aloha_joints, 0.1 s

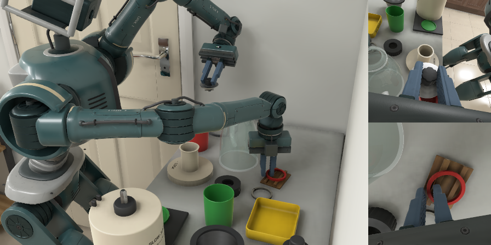R joints 89 -7 -104 43 -81 81 -50, 567 35 28, 0 -1 -100, 99 15 0, 13. L joints 143 -10 147 104 58 104 -157, 383 189 240, -23 -80 -55, -96 27 1, 22. Torso joints 314. Base. Camera 535 -954 697, -18 87 -46, 98 18 -4
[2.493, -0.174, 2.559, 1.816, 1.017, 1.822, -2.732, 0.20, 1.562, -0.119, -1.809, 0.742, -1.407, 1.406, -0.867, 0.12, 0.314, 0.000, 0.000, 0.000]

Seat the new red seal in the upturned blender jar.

[2.493, -0.174, 2.559, 1.816, 1.017, 1.823, -2.732, 0.00, 1.563, -0.118, -1.809, 0.743, -1.406, 1.407, -0.867, 0.00, 0.314, 0.000, 0.000, 0.000]
